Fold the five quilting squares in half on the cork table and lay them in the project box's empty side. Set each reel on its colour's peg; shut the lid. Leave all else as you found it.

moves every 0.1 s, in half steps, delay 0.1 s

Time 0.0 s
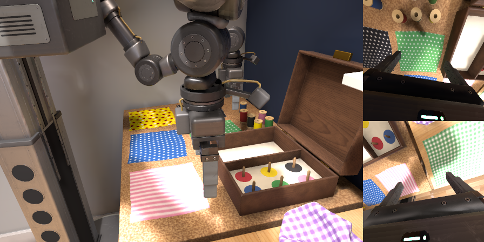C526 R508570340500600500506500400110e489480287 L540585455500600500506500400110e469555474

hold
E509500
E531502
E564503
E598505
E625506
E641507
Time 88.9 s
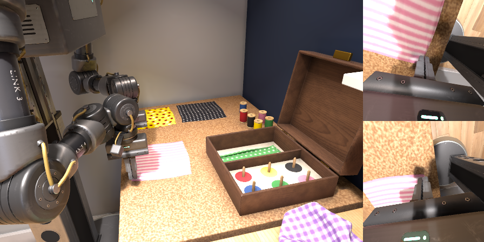C526 R458616395501600497402500480002e436565326 L452616435502599490402500480002e396568494

Le511502515
Le515502521
R504500500 L504500502
R504496500 L504494502
R508484501500500498500 L508482503500500498500
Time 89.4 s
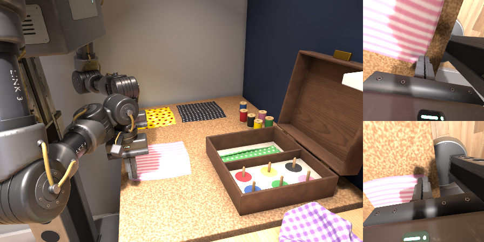C526 R459616396501600497402500480002e436565327 L452616436502599490402500480002e398569497

R510470501500500496500 L510470501500500496500
R518458501500500494500 L518460501502500494500
R528454504501500492500 L526456504503500492500
R540456505502500494500 L540456505
R548462503502500494500 L548462505500500494500
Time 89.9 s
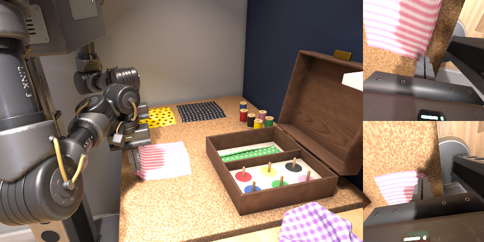C526 R464607396506600498402505480002e444564325 L458607436507599491402505480002e401569495

R552474505 L552472505
R556484508 L556482508
R559492512 L559492512
R561494512498500502500 L561496514500500502500
R561500512 L559502512
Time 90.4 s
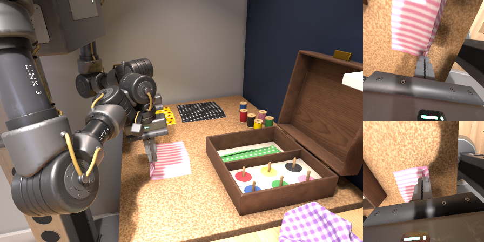C526 R476603398507600498402506480002e447564329 L470603438508599491402506480002e405570488

R559506510498500504500e520506539 L559504510500498502500
R558514508500500504500e514506539 L558514508500498504500
R558520508500500504500 L558520508500500506500
R554528505498500506500 L554528507500500506500
R550534507497500510500 L550534507499500508500
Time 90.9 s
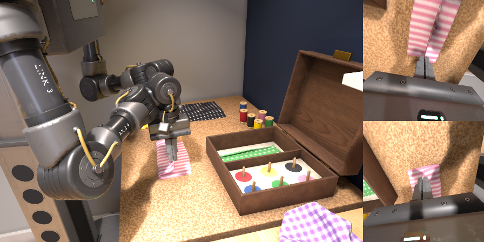C526 R491606400502600497402502480002e451567342 L485606440504599490402501480002e415571478

R540536507497500510500 L540536507499500510500
R530534506497500510500 L530534506497500510500
R520528503497500508500 L520526503497500508500
R512518501500500506511 L512518503500500506511
R506510500 L508508503
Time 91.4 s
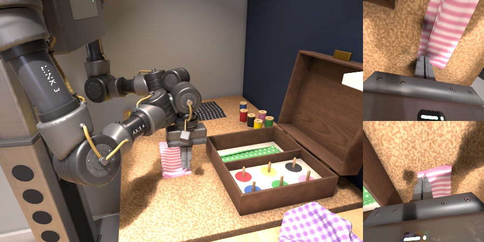C526 R498613401494600495402494480002e451568351 L492613441496599488402494480002e420570473

R506504502500500500520 L506504502500500502515
R508500503 L508500501
R512498501500500500504 L510500503500500500504
R516498503500500498500 L516498503500500496500
R520496503500500494504 L518496503503500492504
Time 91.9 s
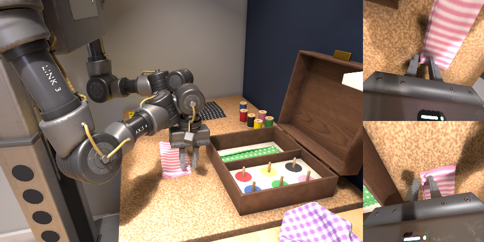C526 R501614402494600495402493480026e452568354 L494614442496599488402493480026e423570472

R520492505501500490500 L520492503503500490500
R518486503503500488500 L518488505503500490500
R514480503503500488500 L514480503501500490500
R508476501503500490500 L508474503501500490500
R500472500503500492500 L500470500503500490500
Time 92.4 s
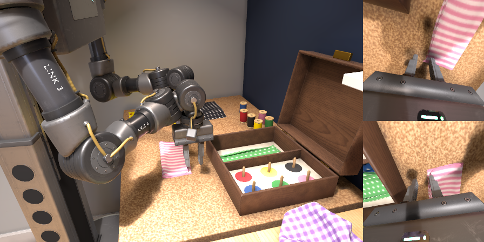C526 R504611402502600497402501480030e453567353 L498611442503599490402501480030e425570475

R490470499502500494503 L492470499503500492503
R486476497500500496500 L486478497
R484486497 L482486495
R476492494 L474492494
R464492492500500502500 L466492494500500502500
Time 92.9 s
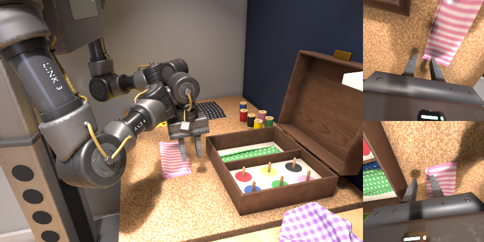C526 R502606402506600497402505480033e455566347 L495605442507599491402505480033e423571478

R450494491 L450494491
R441496488500500504500 L439496488498500504500
R433502488 L433502486498500504500
R433508486500500506500e480498465 L433508486498500506500
R439514488e480500471 L441514488
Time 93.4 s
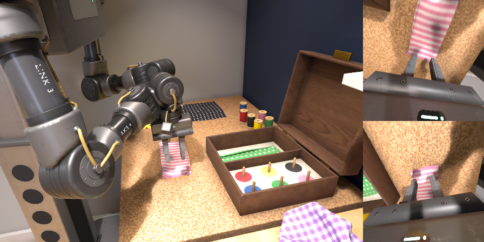C526 R489605399504600497402503480033e451566340 L482605439505599490402503480033e415571479

R451514489498500506500e479500479 L450516491500500504500
R464512494e481502487 L466514492500500504500
R478510495 L478510495
R490506497 L488506497
R496502500
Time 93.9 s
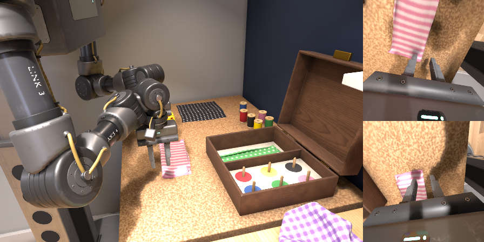C526 R479608397501600496402500480033e447566335 L473608437502599490402500480033e407571483

hold
hold
hold
R502502500 L502502500
R504504500500502500500 L506504500500502500500
R508510501500504500500 L512510503500504500500
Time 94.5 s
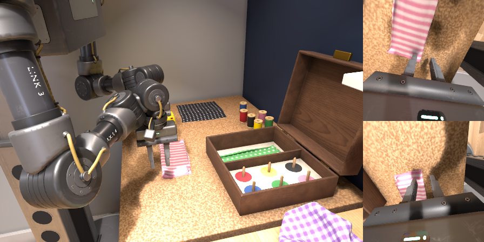C526 R479608397501600496402500480033e446566335 L473608437502599490402500480033e407571483

R512516503500506500500 L514514505500506500500
R512524503500508500500 L514524505500506500500
R510530503 L514528505500506500500
R508530501500504500500 L510530503
R504526500 L504526500
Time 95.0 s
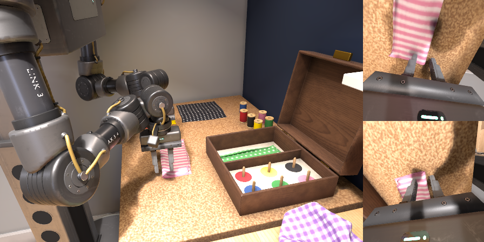C526 R482614398500600496401500485033e443568338 L476614438502599490401500485033e409571482

R500518500 L500518500
R498512500 L500512500
hold
R500506500500500500494 L500504500500500500494
R502506500 L502504500
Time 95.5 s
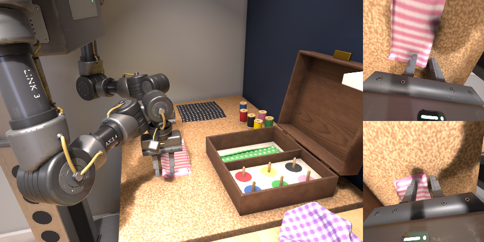C526 R482616398501600497401501485033e442568339 L476616438502599490401501485030e409571483

R504506500500500502488 L504504502500500502492
R506506500 L504504502
R504504500500500502493 L506504502500500502493
R506506500 L506504502500500500500
R506506500498500502494 L508504501500500500494
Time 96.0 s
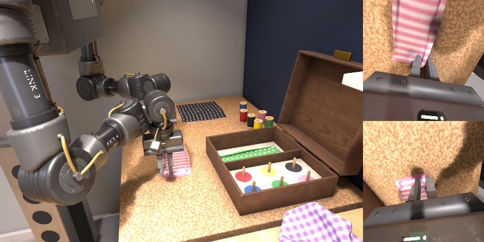C526 R483616398501600497401500485015e441568340 L477616438502599490401500485014e409571482

R508506501 L508504501
R508506501498500500495 L508504501500500500495
R510506501500500500500 L510504503
R510506501 L510504503
L510504503
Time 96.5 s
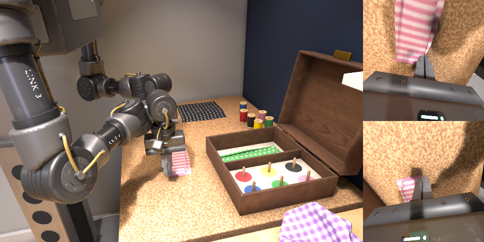C526 R484616398500600497401500485002e442568341 L478616439502599490401500485002e410571481

hold
hold
hold
R506498500498500496500 L506498502500502498500
R508490501498502494500 L506488504500502494500
R514472503501500488500 L510472505499500488500
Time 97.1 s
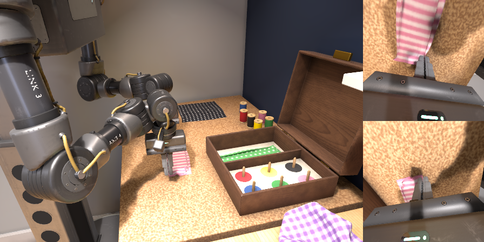C526 R485616398501600497401500485002e443568341 L479616439502599490401500485002e411571481

R514456505501500484500 L510456505497498484500
R517438509501496478500 L514440507493498478500
R523432512499494478500 L515432511492496475500e495500542
R531428518499490478500 L517428515492492473500e497498552
R537432522499486480500 L515430519490488475500e500498558
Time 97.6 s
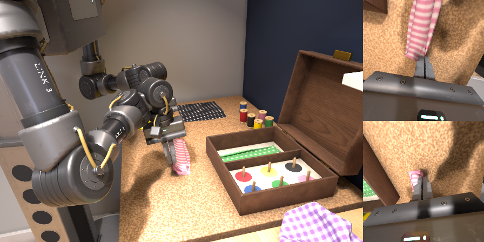C526 R490603400517599497403516483002e458563333 L482603441519597486403516483002e410571490

R540434529501480482500 L513434521490484475500e506496565
R542438529501476484500 L511438521490480475500e514496569
R548442531501474486500 L511444517489478479500e522494564
R556448528499472488500 L513450513487476483500e527494550
R562456526498470494500 L520456505487474489500
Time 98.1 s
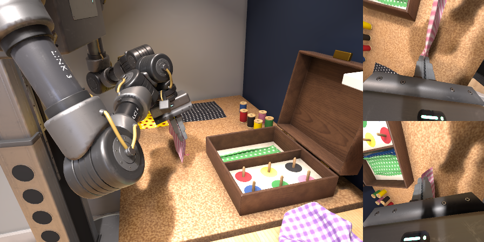C526 R500588407531595502411529466002e469558337 L485588445540590483411533467002e414570505

R565464522496468498500 L524464502486472493500
R567470520496468500500e513502543 L526468498484470497500
R567472522496466498500 L526472496484470497500
R567476524498468498500 L526476496486470499500
R567478524496466498500 L528480496486470499500
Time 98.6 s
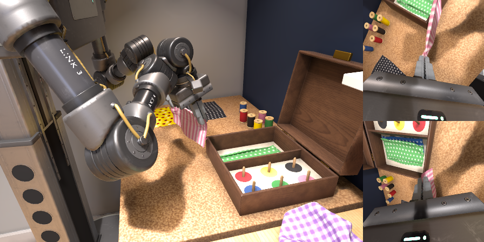C526 R514580412531595507422530445002e472559345 L491580445548586482423532445002e419570505

R566482526496466500500 L530482494486470501500
R564484526496466500500 L531486492486468501500
R562488528496466500500 L531488490488468503500
R562492528496466498500 L531492490488466503500
R560496526494466498500 L531494488488466507500
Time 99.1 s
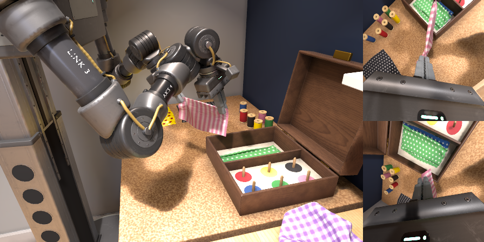C526 R531576419528595513442528423002e473559364 L499576443552585486442523422002e429570499

R557496524494468498500 L531496482486466507500
R555496520492468499500 L531498478483468509500
R551498515492470499500 L532498474481470509500
R549500511492470499500 L532498472479470509500
R546498509492470499500 L532498468479470509500
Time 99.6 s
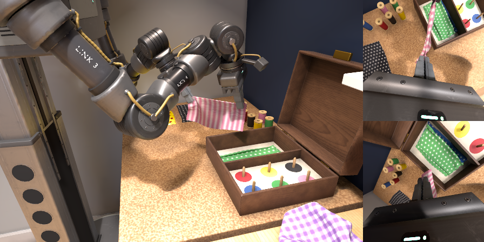C526 R543575424524596515463524410002e476556375 L506575439549586489462510408002e435570493

R546498505492470499500 L534498466478472507500
R544498505490472499500 L534498466478472507500
R542500505490474499500 L534498466476472504500
R542498505490472499500 L534500464476472504500
R540500505490472499500 L536502464476472502500
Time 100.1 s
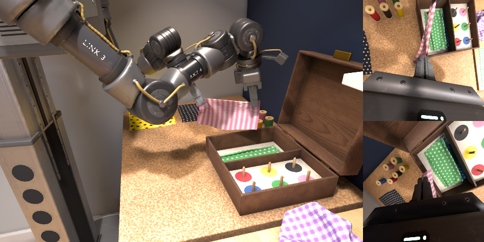C526 R555575425520597513487516402002e482549385 L515575430547587484488489401002e442568484

R540502505490472499500 L536504464478472503500
R538514502492472497500 L536512462478472503500
R534522502492472497500 L536520462476474504500
R528528498492476497500 L532528466478478505500
R524524498494480498500 L526526470482482503500
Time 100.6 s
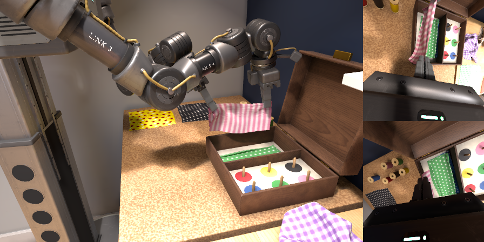C526 R563578426518598511509509401002e486544388 L523577423549585480509472404002e448566483

R516520499496486500500 L517520477488488501500
R510512501496490500500 L513512487492492499500
R506506500
L502502498
hold
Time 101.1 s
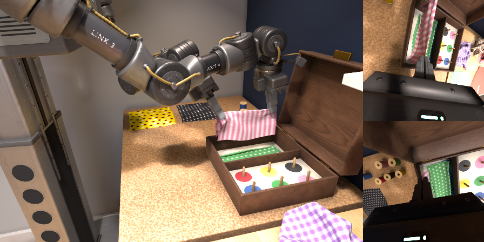C526 R567582426518598509520505402002e488542390 L527582418550583476519463409002e451566483

hold
R498504500 L498502500
R500508500 L500506500
R500514500498500500500 L500514500502500502500
R502520498496500498500 L500520500506500502500
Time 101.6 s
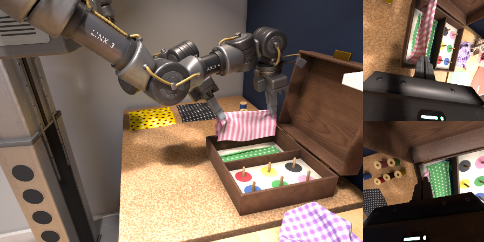C526 R567583426518598509520505402002e488542390 L527582418550583476518463409002e450566483

R502526498494500498500 L500528498508500503500
R502534496 L502534498508500501500
R505536492498500502500 L505538492506500500500
R505534488502500504500 L507534488504500500500
R507530482 L505532480502500502500
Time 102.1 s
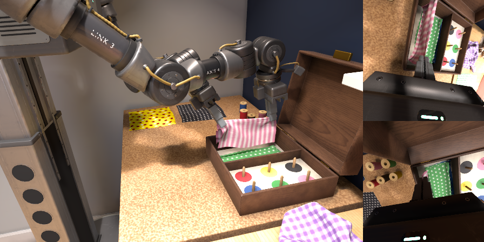C526 R568589425518598506520502402002e488542390 L528589417549585481519468407002e454564486

R506528476504500502500 L506528476
R506526470 L504526470
R506522468504500500500 L506522470500502502500
R506522468 L506520468500502504500
R506522468 L506520470500502506500
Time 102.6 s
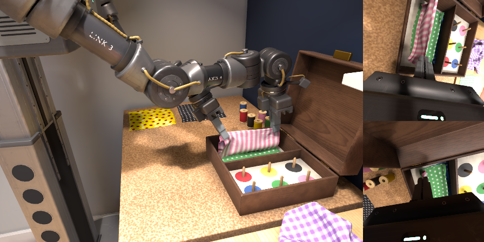C526 R569597419516598508520505402002e488543387 L530597411548586481519469407002e458562482

R506524470 L504522468
R506526472 L504524472502502506500
R504528476 L504526474
R503528480 L505528480502502506500
R503528486 L503530486502500504500
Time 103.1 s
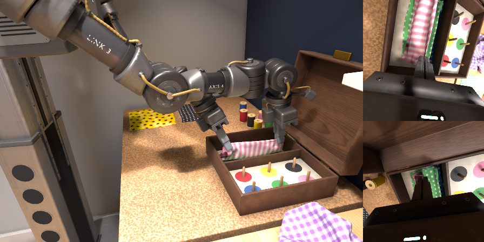C526 R571603412516598509520505402002e488544385 L531603404544588481519471406002e460561475

R503524490 L503524490502500502500
R500516494 L500518494
R500510496 L500510496
hold
R500502500
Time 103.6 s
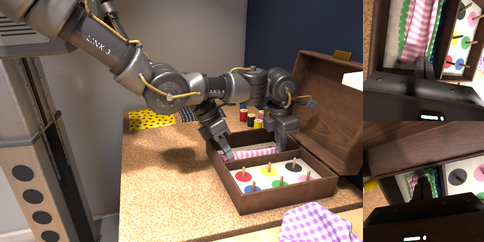C526 R571607410516598509520505402002e488544384 L531607402542589482519472406002e461560473

hold
hold
R500500500500500500508 L500500500500500502508
hold
hold
hold
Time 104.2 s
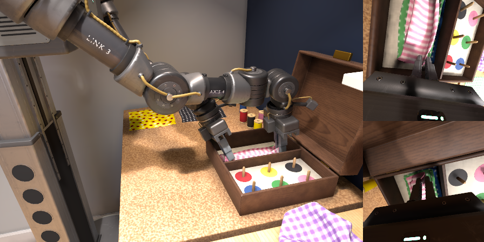C526 R571607410516598509520505402010e488544384 L531607402542589482519472406010e460560473

R500500502500500500506 L500500502500500498506
hold
R500496502 L500496502
R500490502 L500490502
R498482500 L498482500498500498500
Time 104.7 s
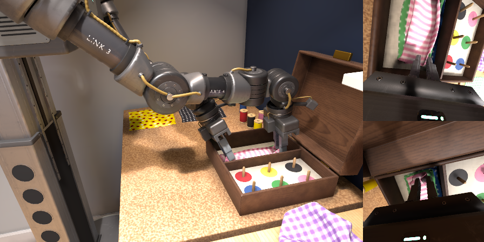C526 R571607410516598509520505402016e488544384 L531607402542589482519472406016e460560473

R498474500 L498472500496498494500
R500462500500500500506 L498462502495498492506
R500454504 L500454506495498492500
R498458506 L499460508494498494507
R498474506 L498474506
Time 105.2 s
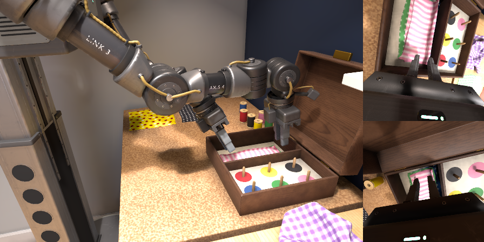C526 R571599411516598509520505402022e488544384 L531599403547586480519468407023e460561476

R496484504500500500503 L494484508
R496482506500500498500 L491484511500500498500
R492474507500500498503 L487476515500498496505
R489468509500500496500 L483470521
R489468509 L483466521
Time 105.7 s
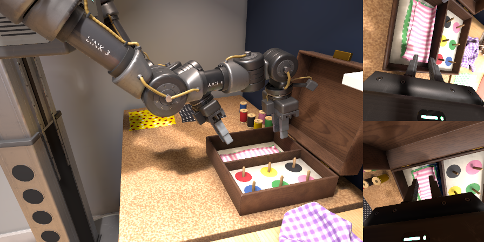C526 R570594412517598509520505402028e487545384 L529594405549585479519466408028e459562480

R490472507 L485470519500500498500
R492478505502500498500 L487478513
R496484504 L491486509
R498492504500500498503 L496492506500500500503
hold
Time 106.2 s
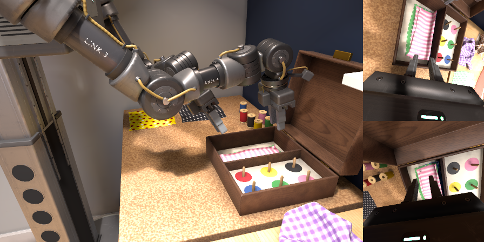C526 R568588414519598510520506402028e485547383 L526588409550584479519466408028e458562484

hold
hold
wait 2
R496498498 L496500506502502500500
R494498498500502500500 L491500511504504500503
R486500493500504500500 L481502523508510501500
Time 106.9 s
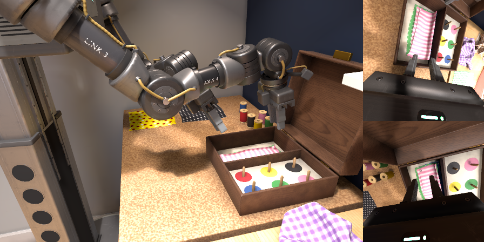C526 R567588414520598509520505402031e485547383 L525588410550584480518467407031e457563484

R480500493500506500500 L472502532512516501506
R471500488500508500500 L461504546518524503500
R465500488502510500500 L454506555520528503504
R461500483502512500500 L450508561522530503500
R457500483502514502500 L448508561522532501504e433520514
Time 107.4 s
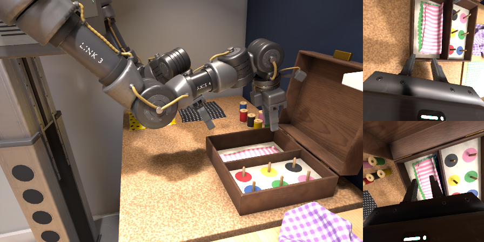C526 R561588411520598508513506401031e479553379 L516589421545588482500480402041e447567488

R455500483500518502500 L448508559520532501500
R451500481500520500500 L448510561518532499505
R445502478500522500500 L448510561518534499500
R441500478502522500500 L448510561516534499506
R437500478504526502500 L446512559514536501500
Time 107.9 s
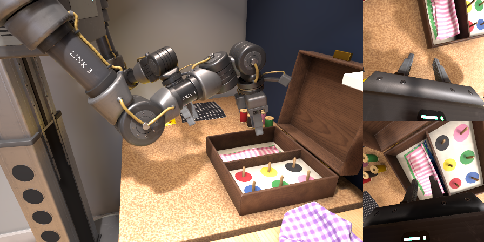C526 R548588406521598506496506400031e472559371 L504591436540590484472495404056e428571491

R435502478504528502500 L446514559512536503507
R431504478506532502500e471518444 L448514555512536503500
R431504478506536502500e472516440 L453514553514534503506
R431506478508538503500 L457516547514532503500
R433504478508536505500 L459516545512530503505
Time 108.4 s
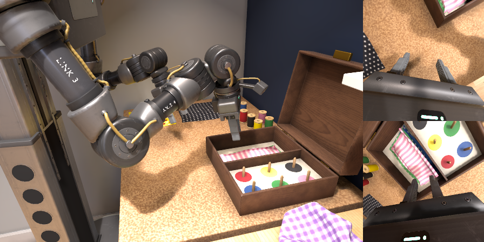C526 R532588401522598504469511405031e464564357 L491594449533593482445503416069e405570482

R435506478508536504500 L459516543510528505500
R433506478508536503500 L459516542512528505505
R433508480508536503500 L463516540512528503500
R433508480508536503500 L466516538512526503505
R431508480506536502500 L463516540510526505500
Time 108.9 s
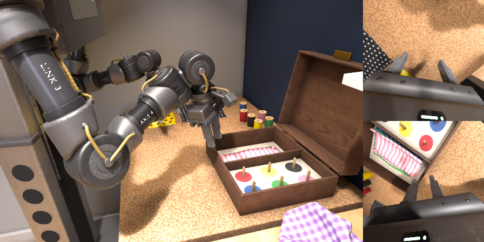C526 R516590396521598505443516420031e456566345 L482598458526595483427508432084e393567475

R427510475506536504500 L463518540510526505503
R424512473506536504500 L463518540510528505500e472490492
R420514473506536506500 L463518540510528505500e477494511
R418518473504534506500 L465516540508528506500e483496509
R420524473501532508500 L467514540507526508505e488496503
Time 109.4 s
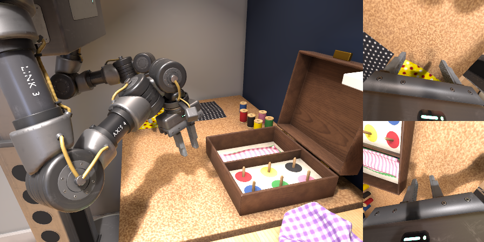C526 R500592390519598503423517439031e448565333 L474602467519597485415509449087e388565473

R420528473501532508500 L470512538507524508500e494496498
R422530473503530510500 L470510534507524508500e494498502
R420532471503530510500 L470512532507524510500e495500508
R422534473503530510500 L472514532505524510503e497500512
R424534473503528510500 L474522532505522508500e495500516
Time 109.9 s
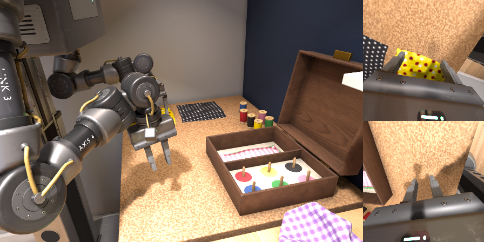C526 R478600383512599501408511463031e434563320 L466605476508599487405503470095e386564473

R427534475503526510500 L476530531505520508500e493500516
R449524483502518506500 L483540521506514506500e493500512
R473512490500510504500 L491546509
R492504497 L496542502502502502500
L500530500
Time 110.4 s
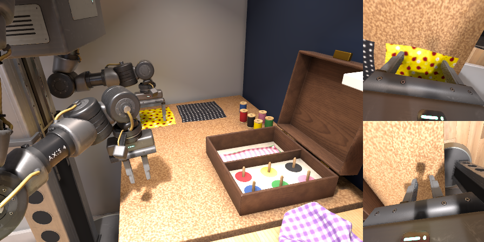C526 R468605379507600501403507476031e425561315 L462614480502599490402500480095e385564475

hold
hold
hold
hold
L500502496
L503502490
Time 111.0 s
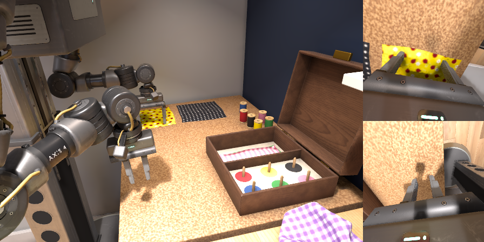C526 R468605379507600501403507476031e425561316 L462616480502599490402500480095e384564476

L505502478
L508502466
L509502456
L511502449
L512502443
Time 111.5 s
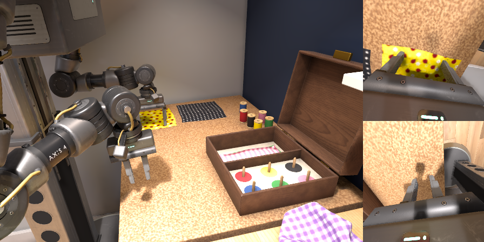C526 R468605379507600501403507476031e425561316 L464616474502600491402500480095e385565481

L514502441
L512502441
L512502441
L512502441
L512502441
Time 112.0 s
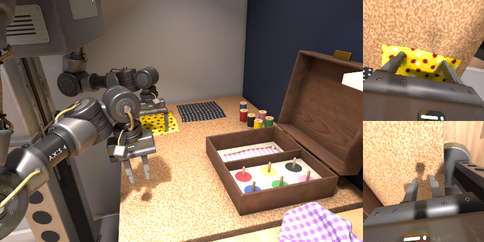C526 R468605379507600501403507476031e425561316 L466616461502600491402500480095e392567487

L512502441
L512502439
L512502441
L512502441
L512502441
